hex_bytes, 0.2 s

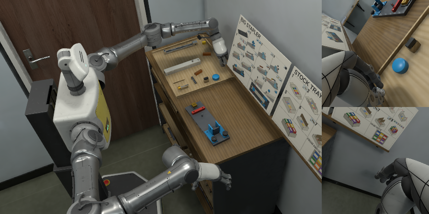R 30 1175 694, 0 100 0, 100 0 8, 104, tips 9 -10 133, 25 112 135, 7 113 135, -11 113 131. L 185 1357 1587, 25 97 5, -19 0 98, 9, tips 16 -37 134, 26 -61 135, 7 -64 136, -11 -45 62. Base. Camera 1428, -10 72 68, 99 13 0

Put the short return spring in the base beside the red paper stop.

8008008008008008000008008008008008008008008008008008008008987C96748057FF83BFFF8008008008008008008008008008007F47F8800800800
